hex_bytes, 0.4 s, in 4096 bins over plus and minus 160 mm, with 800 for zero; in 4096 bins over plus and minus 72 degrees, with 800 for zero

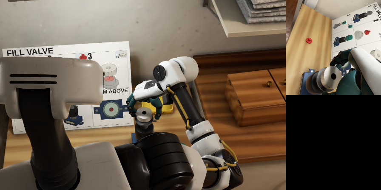R 10 1024 932, 1 100 -1, -97 1 26, 59, tips 15 10 124, 24 83 126, 6 84 126, -10 41 62, -22 40 56. Base. Camera 1187, 0 71 70, 100 0 0

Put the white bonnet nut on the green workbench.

8028037F77FD800CD265B8008008008008008008008008008017FB8108027FA817800800800
